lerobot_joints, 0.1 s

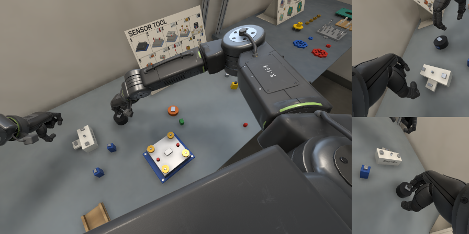R joints 87 24 -107 100 60 -42 43, 502 34 94, -2 -1 -100, 66 75 -2, 36, tips 12 15 104, 18 64 105, 3 63 106, -10 64 102, -24 66 92. L joints 107 70 -125 118 62 -38 39, 492 257 132, 0 0 -100, -92 40 0, 20, tips 14 -17 90, 14 -62 92, 5 -36 62, -8 -34 55, -18 -32 50. Torso joints 748. Base. Head -23 57. Camera 118 -26 584, 50 -21 -84, -39 -92 0
{"right_j1.pos": 87.1, "right_j2.pos": 24.2, "right_j3.pos": -107.3, "right_j4.pos": 100.3, "right_j5.pos": 59.5, "right_j6.pos": -42.4, "right_j7.pos": 42.7, "right_grip.pos": 45, "right_thumb_x.pos": 12.3, "right_thumb_y.pos": 14.7, "right_thumb_z.pos": 104.1, "right_index_x.pos": 17.6, "right_index_y.pos": 63.8, "right_index_z.pos": 105.1, "right_middle_x.pos": 2.9, "right_middle_y.pos": 63.1, "right_middle_z.pos": 105.5, "right_ring_x.pos": -10.5, "right_ring_y.pos": 63.8, "right_ring_z.pos": 102.4, "right_little_x.pos": -23.6, "right_little_y.pos": 65.8, "right_little_z.pos": 92.0, "left_j1.pos": 106.7, "left_j2.pos": 69.6, "left_j3.pos": -124.9, "left_j4.pos": 118.3, "left_j5.pos": 62.2, "left_j6.pos": -38.1, "left_j7.pos": 38.6, "left_grip.pos": 24, "left_thumb_x.pos": 13.7, "left_thumb_y.pos": -16.9, "left_thumb_z.pos": 90.1, "left_index_x.pos": 13.9, "left_index_y.pos": -62.0, "left_index_z.pos": 91.6, "left_middle_x.pos": 5.3, "left_middle_y.pos": -36.3, "left_middle_z.pos": 62.0, "left_ring_x.pos": -8.5, "left_ring_y.pos": -34.0, "left_ring_z.pos": 55.2, "left_little_x.pos": -18.0, "left_little_y.pos": -32.4, "left_little_z.pos": 49.6, "t1.pos": 748.0, "forward.pos": 0.0, "left.pos": 0.0, "turn_left.pos": 0.0, "pan.pos": -22.8, "tilt.pos": 57.2}

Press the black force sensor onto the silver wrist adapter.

{"right_j1.pos": 83.7, "right_j2.pos": 15.6, "right_j3.pos": -105.1, "right_j4.pos": 89.3, "right_j5.pos": 52.2, "right_j6.pos": -47.5, "right_j7.pos": 56.1, "right_grip.pos": 45, "right_thumb_x.pos": 12.3, "right_thumb_y.pos": 14.5, "right_thumb_z.pos": 104.1, "right_index_x.pos": 17.6, "right_index_y.pos": 64.0, "right_index_z.pos": 105.2, "right_middle_x.pos": 2.5, "right_middle_y.pos": 62.6, "right_middle_z.pos": 105.4, "right_ring_x.pos": -10.5, "right_ring_y.pos": 64.5, "right_ring_z.pos": 102.4, "right_little_x.pos": -23.5, "right_little_y.pos": 65.9, "right_little_z.pos": 92.0, "left_j1.pos": 106.7, "left_j2.pos": 69.6, "left_j3.pos": -124.9, "left_j4.pos": 118.4, "left_j5.pos": 62.2, "left_j6.pos": -38.1, "left_j7.pos": 38.6, "left_grip.pos": 25, "left_thumb_x.pos": 13.6, "left_thumb_y.pos": -16.1, "left_thumb_z.pos": 90.6, "left_index_x.pos": 14.6, "left_index_y.pos": -61.8, "left_index_z.pos": 91.3, "left_middle_x.pos": 5.3, "left_middle_y.pos": -36.3, "left_middle_z.pos": 62.2, "left_ring_x.pos": -8.6, "left_ring_y.pos": -34.0, "left_ring_z.pos": 55.0, "left_little_x.pos": -17.5, "left_little_y.pos": -32.4, "left_little_z.pos": 49.0, "t1.pos": 748.0, "forward.pos": 0.0, "left.pos": 0.0, "turn_left.pos": 0.0, "pan.pos": -22.8, "tilt.pos": 57.2}
